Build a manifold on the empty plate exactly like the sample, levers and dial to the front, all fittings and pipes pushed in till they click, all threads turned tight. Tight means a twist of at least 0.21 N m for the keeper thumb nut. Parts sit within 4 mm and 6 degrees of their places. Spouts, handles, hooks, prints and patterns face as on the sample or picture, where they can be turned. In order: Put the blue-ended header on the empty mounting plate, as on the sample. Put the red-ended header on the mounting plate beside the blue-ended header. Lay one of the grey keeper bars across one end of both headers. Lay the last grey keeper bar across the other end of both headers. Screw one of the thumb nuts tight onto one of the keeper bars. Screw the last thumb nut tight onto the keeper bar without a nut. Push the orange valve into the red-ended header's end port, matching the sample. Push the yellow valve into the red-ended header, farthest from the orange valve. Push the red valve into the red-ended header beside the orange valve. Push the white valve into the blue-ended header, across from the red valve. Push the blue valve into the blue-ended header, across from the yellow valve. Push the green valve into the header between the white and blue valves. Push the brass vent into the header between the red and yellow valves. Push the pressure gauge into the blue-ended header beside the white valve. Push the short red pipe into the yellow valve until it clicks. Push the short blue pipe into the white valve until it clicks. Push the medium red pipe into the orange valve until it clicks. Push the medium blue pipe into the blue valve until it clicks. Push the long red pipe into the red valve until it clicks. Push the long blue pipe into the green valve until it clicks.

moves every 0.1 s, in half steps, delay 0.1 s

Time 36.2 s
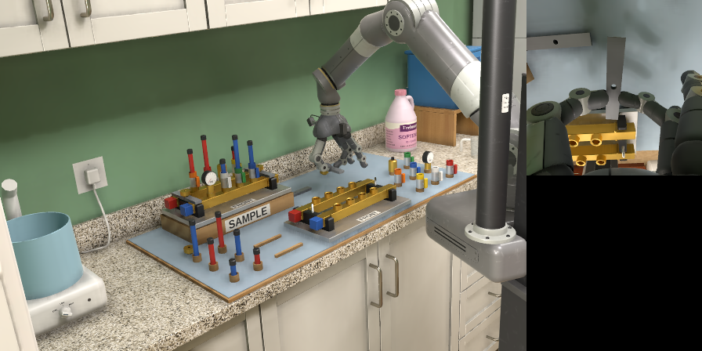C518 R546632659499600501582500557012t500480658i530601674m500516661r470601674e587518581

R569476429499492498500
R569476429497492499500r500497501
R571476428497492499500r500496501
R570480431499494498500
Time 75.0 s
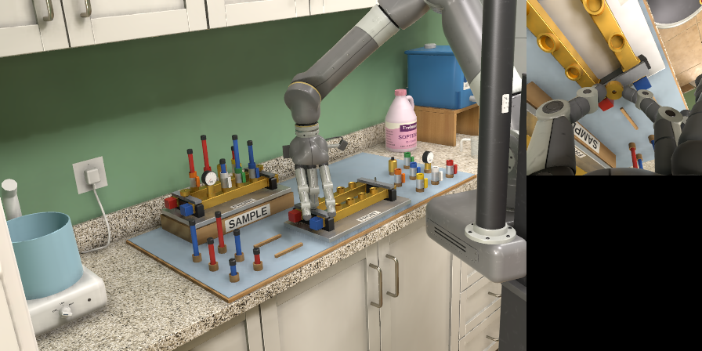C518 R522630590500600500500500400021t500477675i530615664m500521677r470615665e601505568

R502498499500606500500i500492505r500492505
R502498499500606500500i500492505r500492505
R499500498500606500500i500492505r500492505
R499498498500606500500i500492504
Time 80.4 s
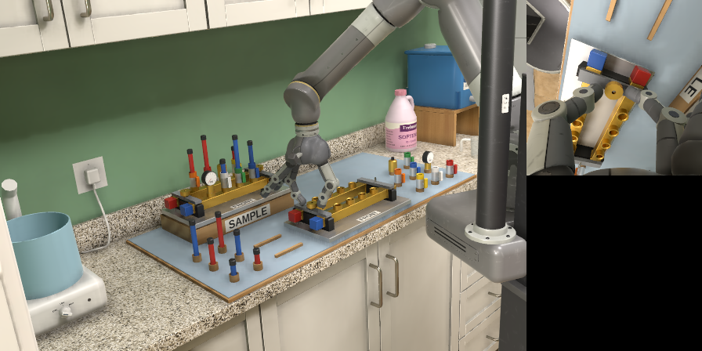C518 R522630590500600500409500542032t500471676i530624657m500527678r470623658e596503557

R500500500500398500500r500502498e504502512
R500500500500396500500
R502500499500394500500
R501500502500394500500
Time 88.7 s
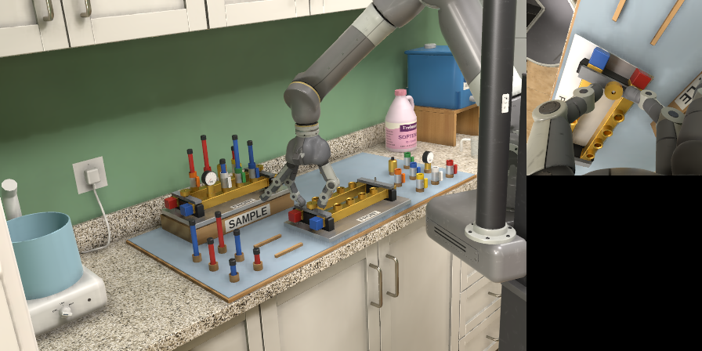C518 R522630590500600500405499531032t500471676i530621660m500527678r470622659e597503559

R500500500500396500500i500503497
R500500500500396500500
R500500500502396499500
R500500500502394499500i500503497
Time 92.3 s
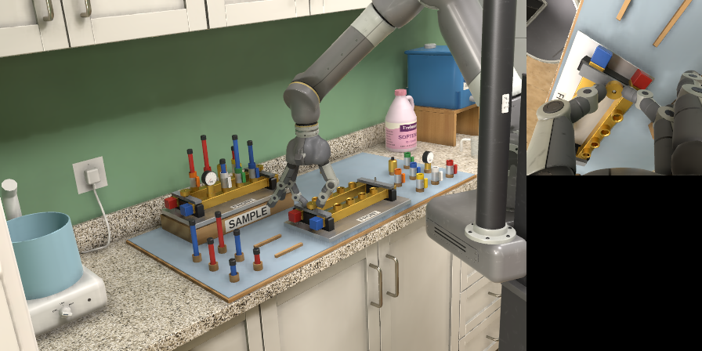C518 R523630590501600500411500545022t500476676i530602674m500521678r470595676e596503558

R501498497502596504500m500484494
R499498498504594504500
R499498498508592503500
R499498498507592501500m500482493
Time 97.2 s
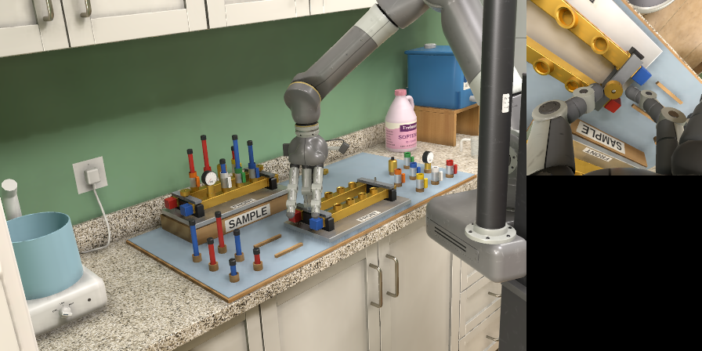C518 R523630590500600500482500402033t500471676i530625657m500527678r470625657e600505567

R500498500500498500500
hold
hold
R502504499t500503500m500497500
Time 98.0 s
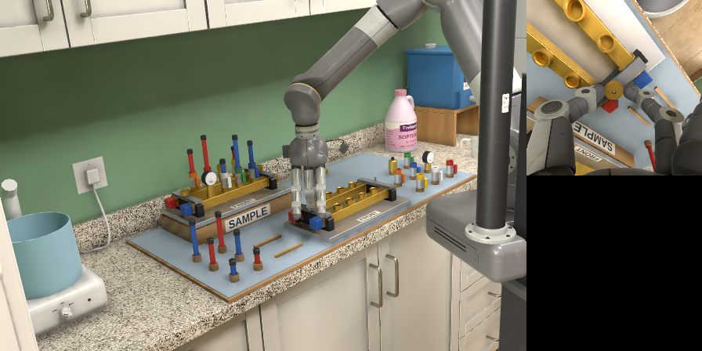C518 R522631590500600500489500401027t500474676i530625657m500524678r470625657e600505567

R502500499500506500500t500512496i500496503m500481493r500498502
R502500499500526500500t500524490i500493506m500465483r500494505
R500500500500552500500t500530486i500493506m500457476r500491508
R502500499500576500500t500528486i500492506m500459477r500492507
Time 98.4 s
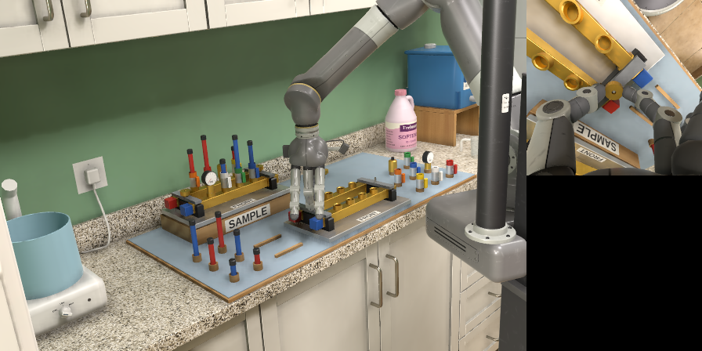C518 R522631590500600500480500402022t500476676i530621660m500521678r470623659e600505567

R502498499500592500500t500528487i500492506m500459478r500492506
R501498497500600500500i500492506r500492506
R501498497500600500500i500492505
R501498497500592500500i500492505r500498501
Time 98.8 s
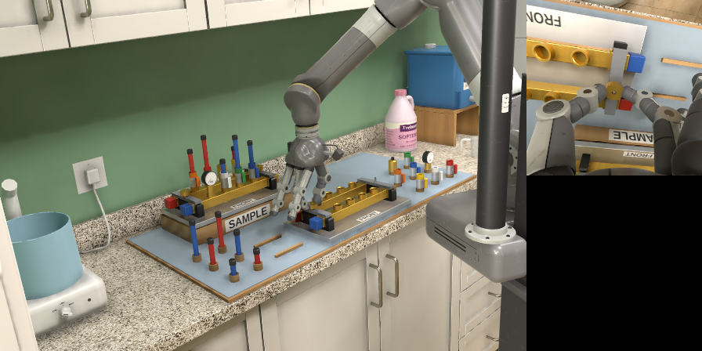C518 R522631590500600500431500427020t500477675i530613666m500520677r470612668e598504563

R499498498500580500500i500492505
R500498500500562500500t500525490i500492505m500464482
R500498500501544502500t500527488m500460479r500496502
R500498500501522502500i500497501r500495503
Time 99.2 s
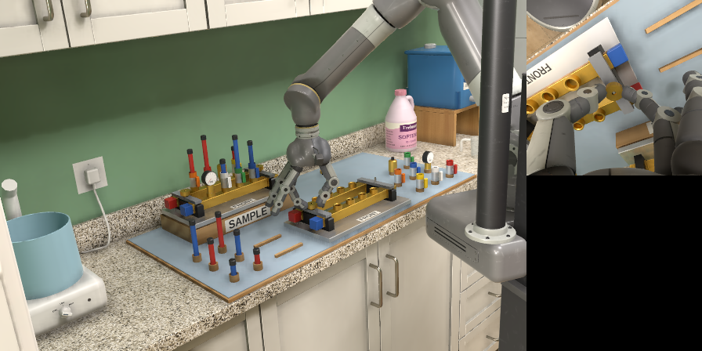C518 R523631590500600500401500488020t500477675i530602673m500520677r470608670e597504560

R500498500500508500500r500495503
Ri500499500r500495502
Ri500497501
Rt500521492m500469486r500499500
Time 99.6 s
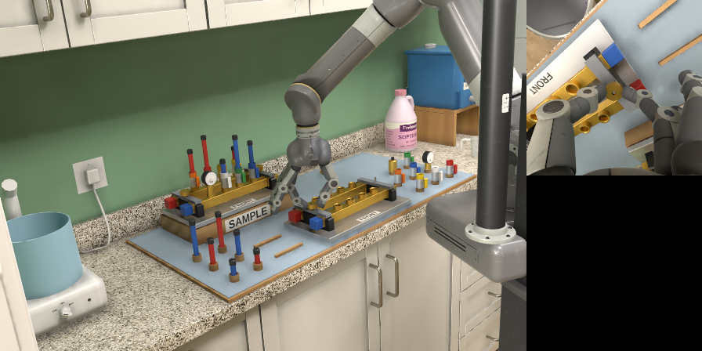C518 R523631590500600500400500498020t500477675i530599675m500520677r470603673e597503560

Rt500507498i500499500m500489497r500502499
Rt500499500i500502499m500501500r500503499
Rt500498500m500502500
Rt500497499m500503499
Rt500496499m500503499
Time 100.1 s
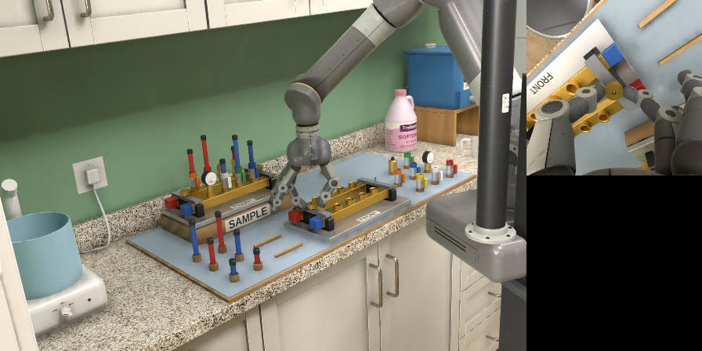C518 R523631590500600500400500498026t500474676i530598675m500523678r470603673e597503560

Rt500492500i500513493m500507500r500510493
Rt500494501i500516490r500515490
Ri500516490r500515489
Rt500499500i500515489r500512491
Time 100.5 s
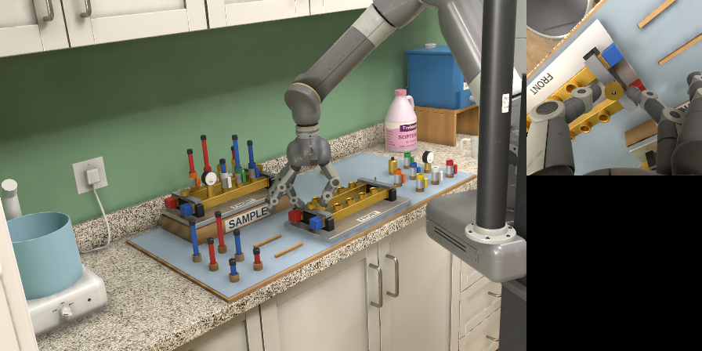C518 R522631590500600500400500498038t500468676i530611668m500529678r470614666e597503560

R500498500i500511492r500508493
R500488500i500507494
R501472502
R503446510r500502499
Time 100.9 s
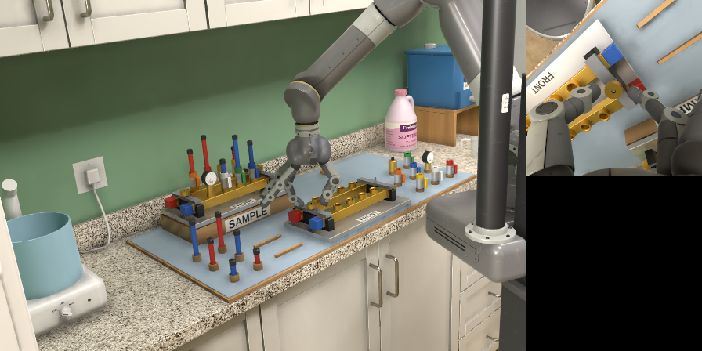C518 R522629590500600500400500498039t500468676i530623658m500530678r470623658e597503559

R505430527502498499500i500501499
R509446558
R514474589502496499500
R516496606504496500500
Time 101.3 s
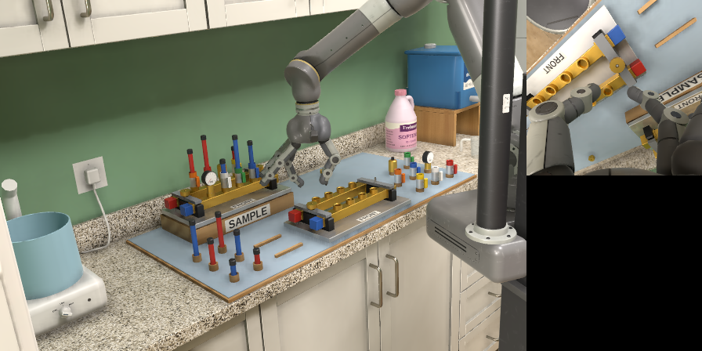C518 R524618596500600501400500497039t500468676i530624657m500530678r470625657e601501557

R517508608504496500500
R518512605504496500500
R518514605504496500500
R518512605504496500500
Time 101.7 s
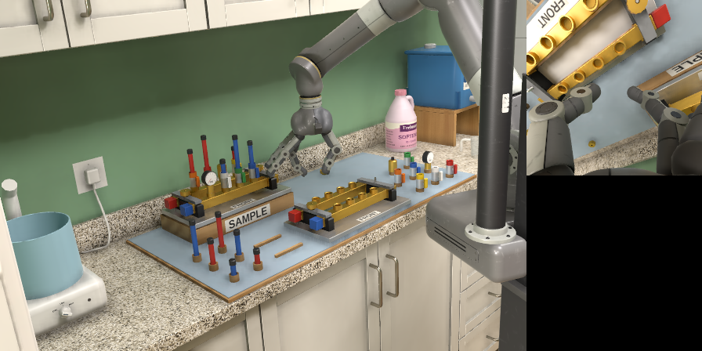C518 R527618620500600503400500494039t500468676i530624657m500530678r470625657e600505567

R518512605504494500500
R518512605505494502500
R516512606505496502500
R518512605505496502500
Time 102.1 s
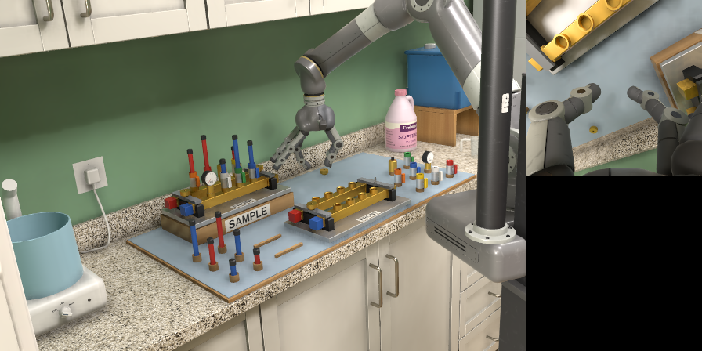C518 R532621646499600506401500489039t500468676i530624657m500530678r470625657e598511578

R518512605505496502500
R518512605505496502500
R518512605505496502500
R516512606507494501500
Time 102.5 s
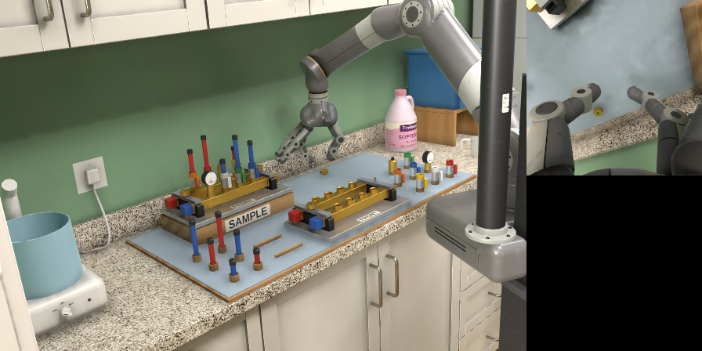C518 R535623667499600509401500487039t500468676i530624657m500530678r470625657e596520590

R516512606
R516518602504496500500
R516526597505496502500
R512544577505496502500
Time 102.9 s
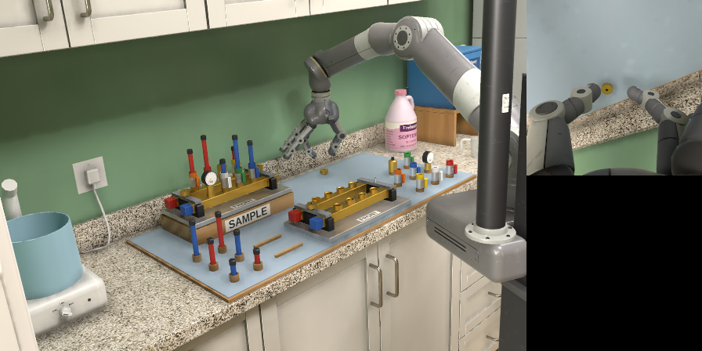C518 R539627693498599512402500483039t500468676i530624657m500530678r470625657e594535603

R508558552
R503554528503498501500
R500536509
R500516500
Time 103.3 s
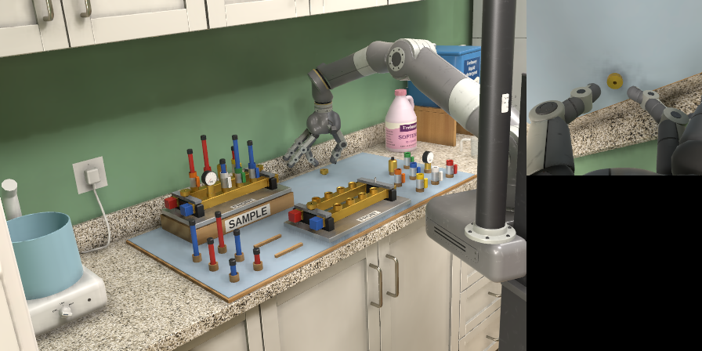C518 R541639703497599513402500481039t500468676i530624657m500530678r470625657e593548611

hold
hold
hold
R497512499
R496524500
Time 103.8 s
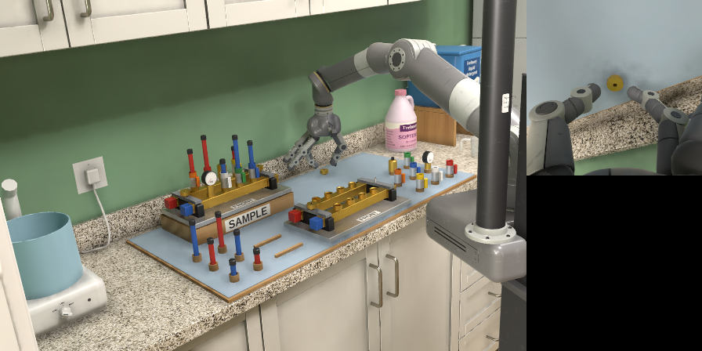C518 R541640703497599514402500481039t500468676i530624657m500530678r470625657e593549611

R496528502
R498524501
R500516500
hold
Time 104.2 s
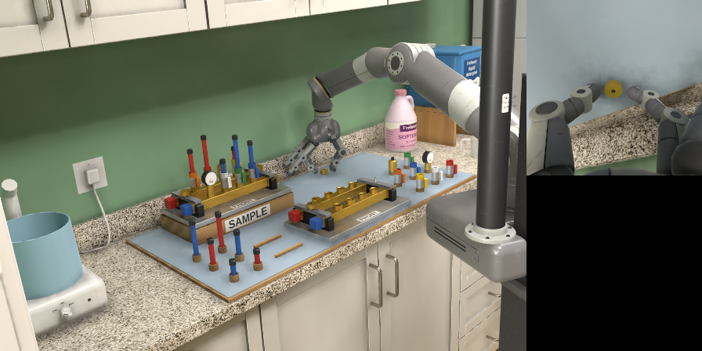C518 R540644703497599513402500481039t500468676i530624657m500530678r470625657e592551612

hold
hold
Rt500503500m500496500
Rt500511500m500489500
Rt500506499i500499501m500491498r500498502
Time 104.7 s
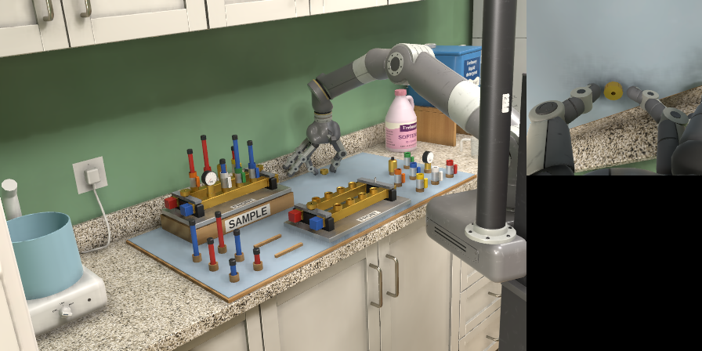C518 R540646703497599514402500481037t500468676i530624657m500528678r470625657e592552612

Rt500516495i500493506m500477491r500495504
Rt500525490m500465483r500493506
Rt500527489i500492506m500463482r500492506
Ri500492506r500492506
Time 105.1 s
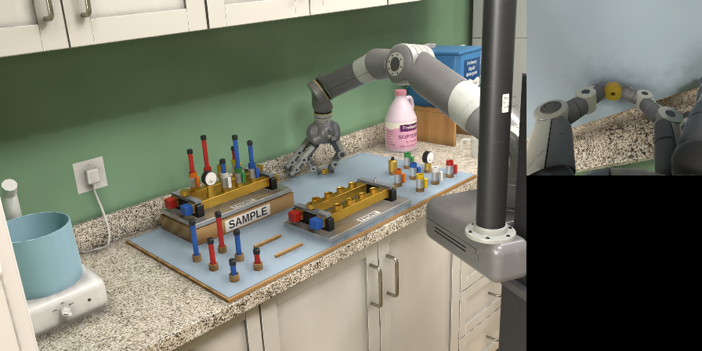C518 R540646703497599514402500481021t500475675i530618662m500519676r470619662e592552612

R500498500t500526489i500492506m500464482r500492506
R500486500i500492505r500492505
R501472497i500492505m500463481r500492505
R506448490500496500500i500492505r500492505
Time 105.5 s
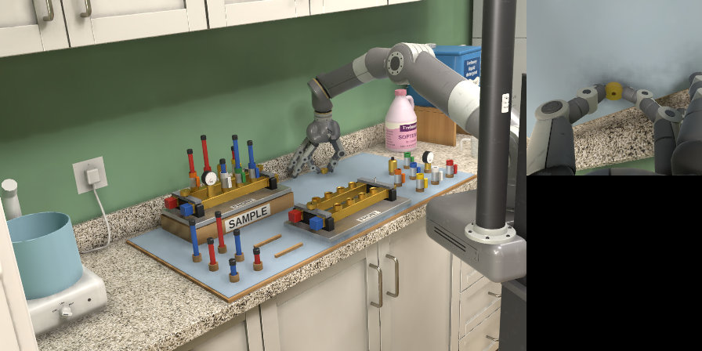C518 R540644703497599514402500481020t500476674i530608669m500520676r470609669e592551612

R512430478500492500500i500492505r500492505
R521432453500482500500i500492504r500492504
R533450427500474500500
R542466414500468500500
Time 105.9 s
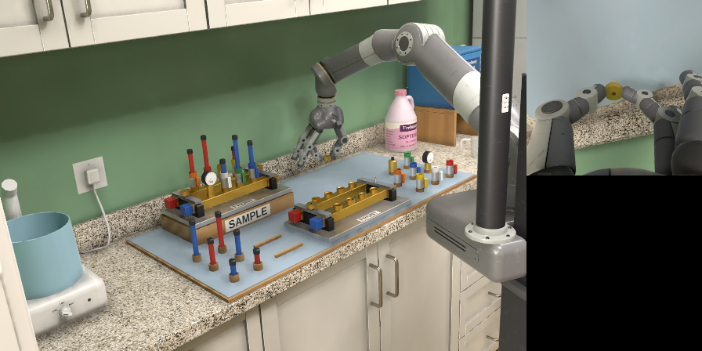C518 R543631695496599514404500471020t500476674i530599675m500520676r470599674e597539607

R543474409500466500500i500497501r500496502
R542480407497464499500
R544480406497464499500
R544480406497464499500
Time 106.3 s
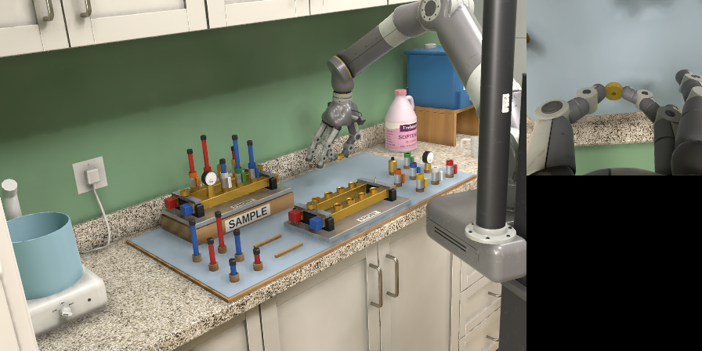C518 R551626678492599513413500450020t500476674i530595676m500520676r470596676e609519594

R544480406499464498500
R542480407499466498500
R542480407497466499500
R544480406497464499500
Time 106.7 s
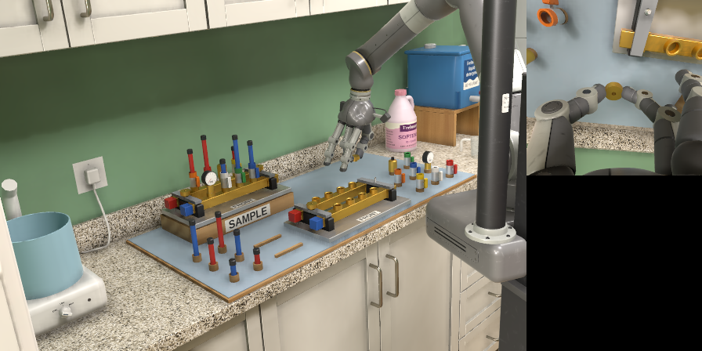C518 R562621654490599511432501427020t500476674i530595676m500520676r470595677e619506579

R543484409497464499500
R536502421497470499500
R527524439497476499500
R516532465497486499500
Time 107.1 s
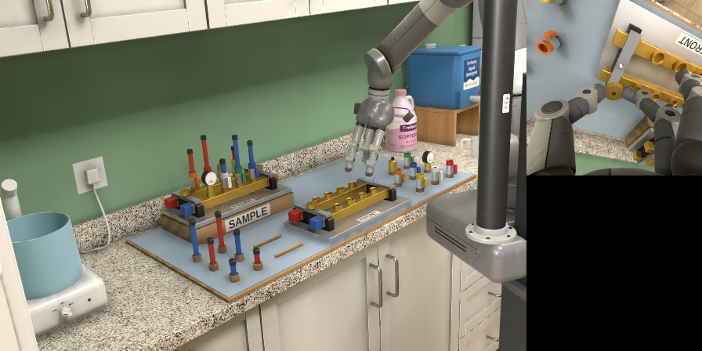C518 R570620635488599508452501412020t500476674i530595676m500520676r470594677e625498563

R506528490
R500516500
hold
R500500500
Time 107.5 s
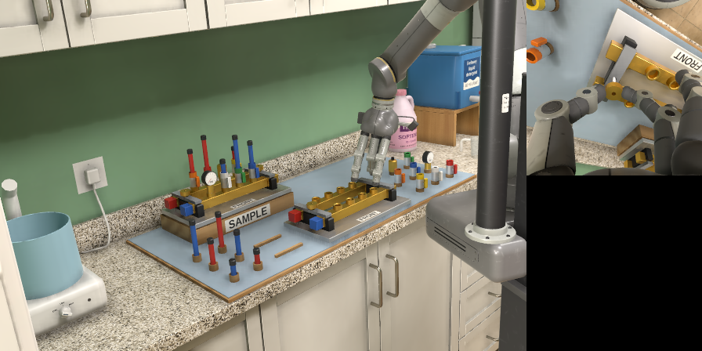C518 R572625633488599506456500410020t500476674i530595676m500520676r470594677e626498562

R500500500
hold
R500506500
R502514499
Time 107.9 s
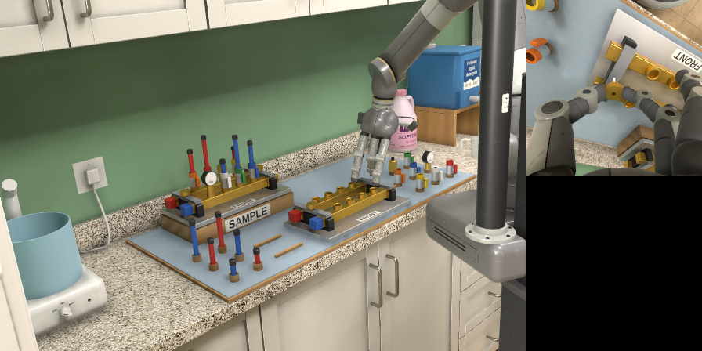C518 R572625633488599506456500410020t500476674i530595676m500520676r470594677e626498563

R502518499
R500516500
R500514500
R500512500
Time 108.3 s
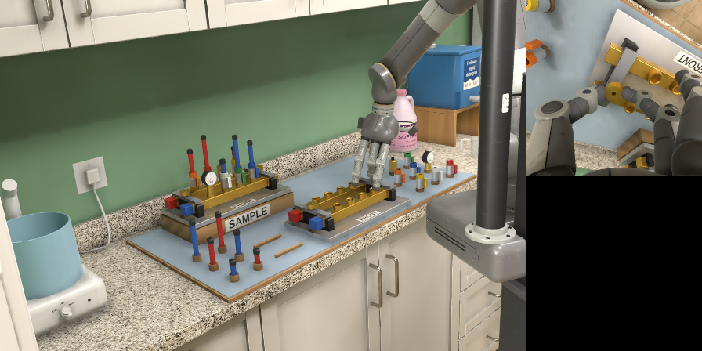C518 R572629632488599506456500410020t500476674i530595676m500520676r470594677e626499565

R500508500
hold
hold
R500500500497526499500t500523491i500499500m500466484
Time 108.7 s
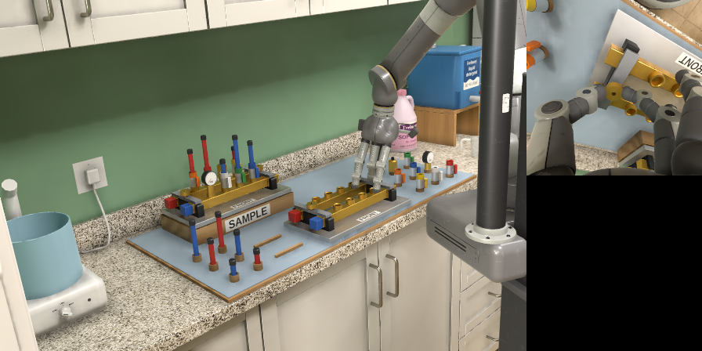C518 R572630633488599506456500410020t500476674i530595676m500520676r470594677e625499566

R499500498495556498500t500519493m500471487
R499500498495574498500t500517494m500474489
R499498498493584499500t500515495m500477491
R497498499493590499500t500514495m500478491
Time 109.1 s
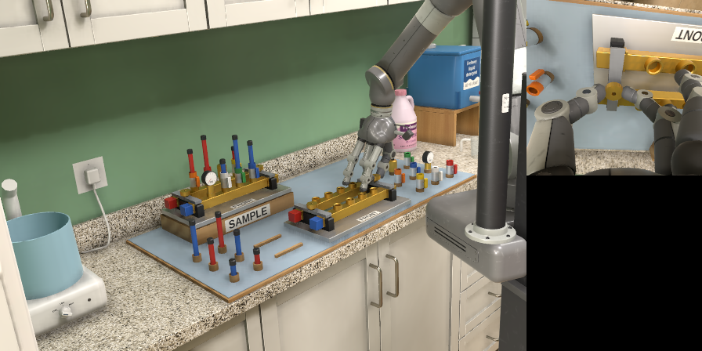C518 R572630633491599507427498431021t500476675i530594676m500520677r470594677e623499565

R498498501493594499500t500513495m500480492
R499498498493594499500t500512496m500481493
R500498500493596499500
R500498500492598497500m500481493
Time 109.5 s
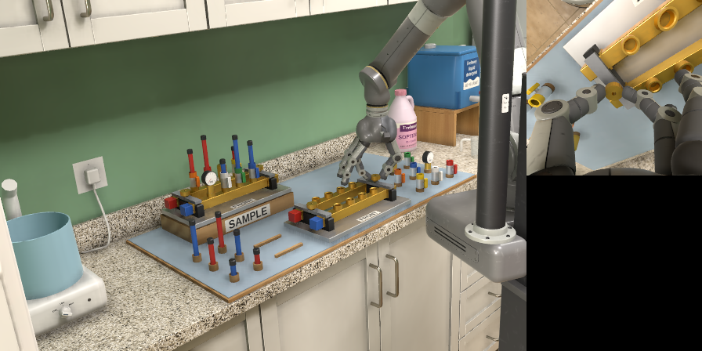C518 R572630633496600506400496495022t500476675i530594676m500521677r470594677e619500565

R500498500491602500500t500511496
R500496500492606502500
R500496500494606501500m500482493
R500498500497604499500
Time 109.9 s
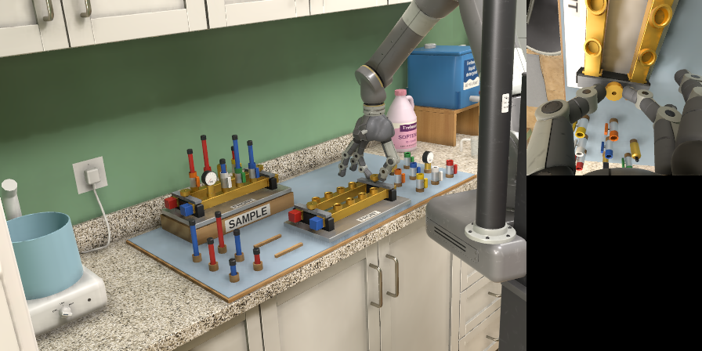C518 R571630633499600501425498567022t500476675i530594676m500521677r470594677e615501566

R501498497500602500500
R501496497500602500500
R501498497498602501500
R501498497498602501500
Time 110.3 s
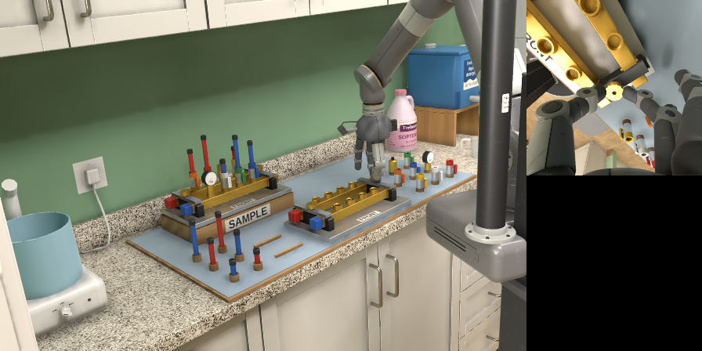C518 R571630633500600500505500600022t500476675i530594676m500521678r470594677e612501565

R501498497500602500500
R501498497500604500500
R501498497500602500500
R501498497500602500500
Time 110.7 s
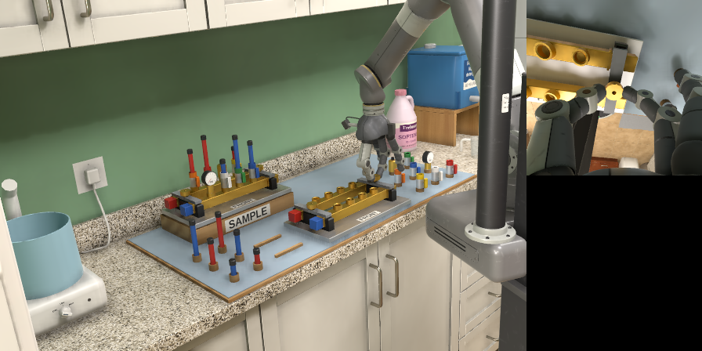C518 R572630633500600500567500574022t500476675i530594676m500521677r470594677e609501564

R498498496500602500500
R498498496501602502500
R499498498501602502500
R499498498500602500500
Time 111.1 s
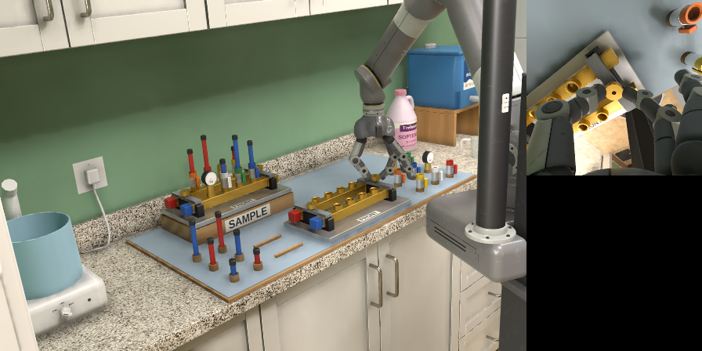C518 R572630633500600500600500496022t500476675i530594676m500521677r470594677e606501562

R499498498500596500500
R499498498501580502500
R499498498501556502500
R499498498500526500500
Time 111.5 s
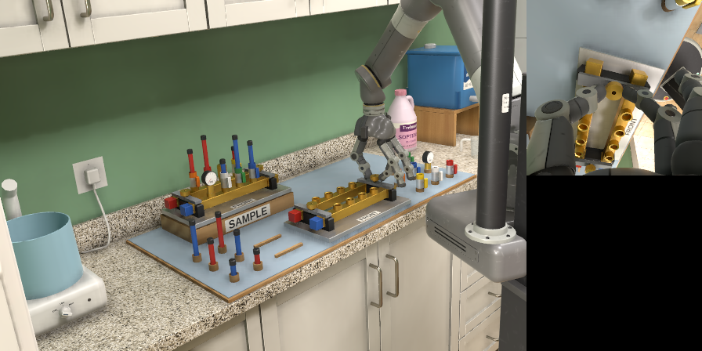C518 R572630633500600500576500435022t500476675i530594676m500521677r470594677e603501560

R499498498500506500500
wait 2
Rt500506498m500490496
R499498498500498500500t500501500m500499500
Rt500499500m500501500
R499498498500492500500t500498500m500503500
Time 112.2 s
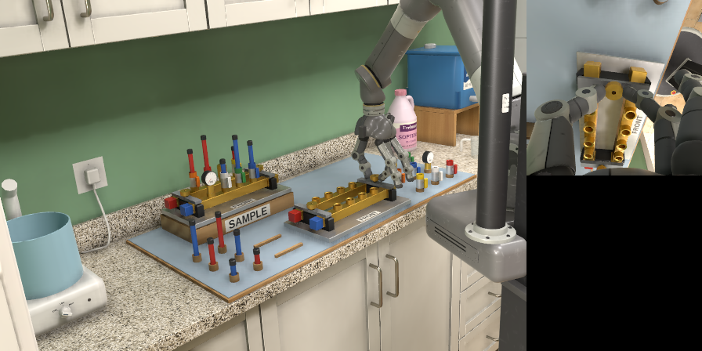C518 R572630633500600500572500430023t500475675i530594676m500522677r470594677e603501560

R499498498500470500500t500498500
R500500500500444500500
R500500500500420500500i500507497m500502500r500507497
R501500502500406500500t500499500i500516492r500517491
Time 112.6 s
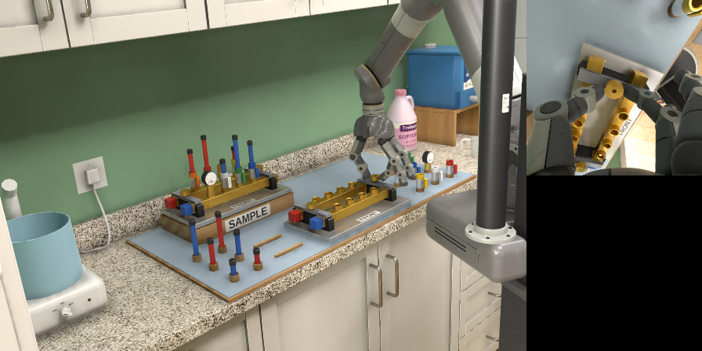C518 R571630633500600500589500455028t500473675i530594676m500524677r470595677e603501560

R502500499500400500500t500499500i500517491m500502500r500521487
R500500500500398500500t500498500i500516490r500518487
R500498500500396500500i500514490r500512491
R500498500500396500500i500512491r500509493
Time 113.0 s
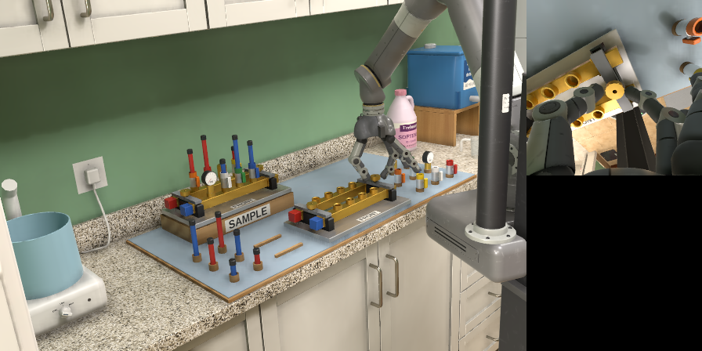C518 R571630633500600500596500530031t500472675i530614666m500526678r470616663e607501562

R500500500500398500500r500506495
R500500500500398500500i500504496
R500500500498398501500i500502498
R502500499500398500500r500501499
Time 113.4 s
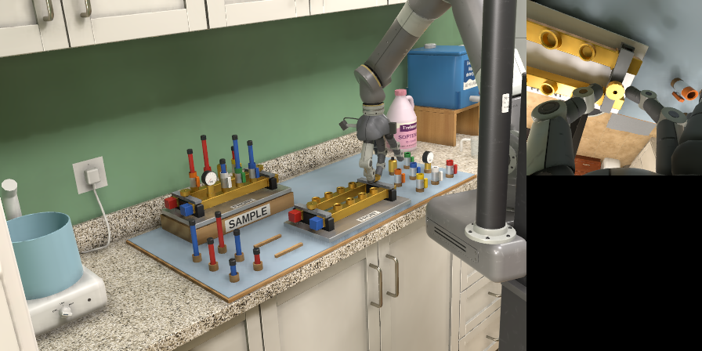C518 R571630633500600501555499584032t500471675i530623658m500526678r470623658e610501563

R502500499500398500500
R500500500500398500500
R501500502500398500500
R500500500500400500500
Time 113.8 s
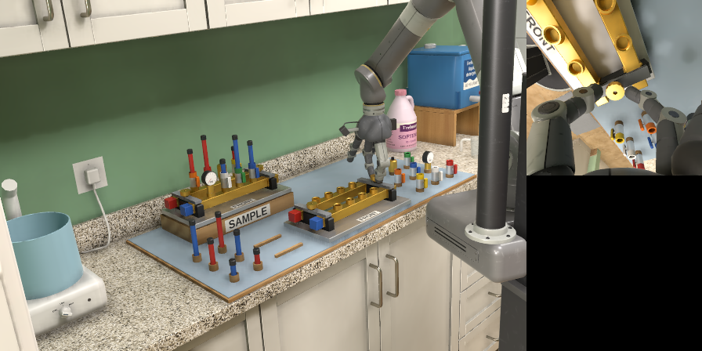C518 R572630633500600500470500595032t500471675i530625657m500526678r470624657e612501565

R500500500503402501500
R502500499504404503500
R502498499503406505500
R503498501503406505500
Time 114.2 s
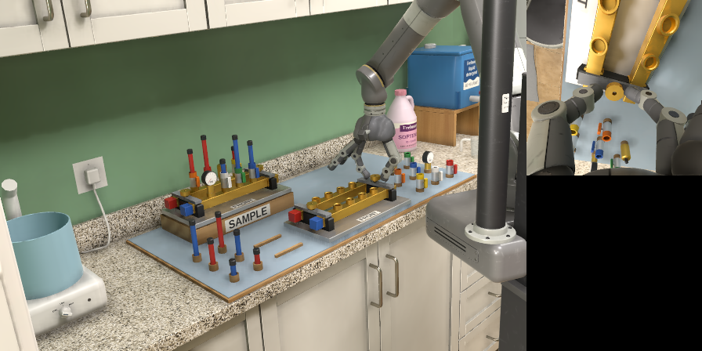C518 R572630632498600501413497549032t500471675i530625657m500526678r470624657e615500566

R501500502501408506500
R500500500500410504500
R501500502499410503500
R501500502499408503500
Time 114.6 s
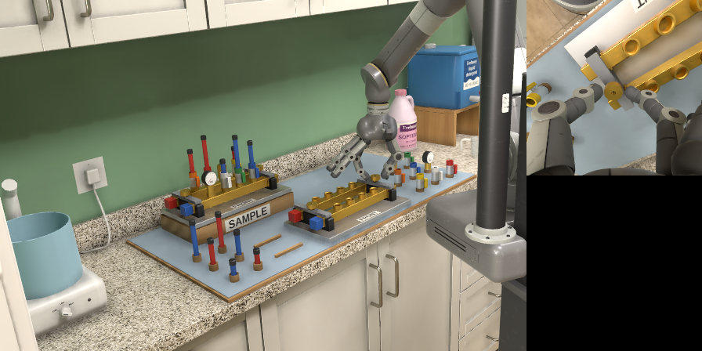C518 R572630633494600499402494481032t500471675i530625657m500526678r470624657e620501568

R501500502499410503500
R501500502500420500500
R500500500500438500500
R498500501500466500500
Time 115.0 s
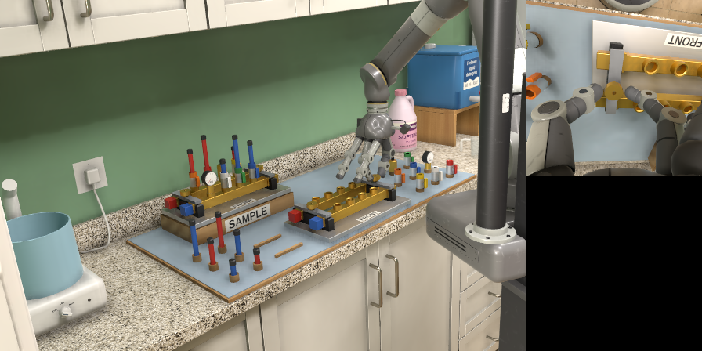C518 R572630633495600495433492426032t500471675i530625657m500527678r470624657e622502572

hold
hold
Rt500501500
R500500500500502500500t500504500m500496500
hold
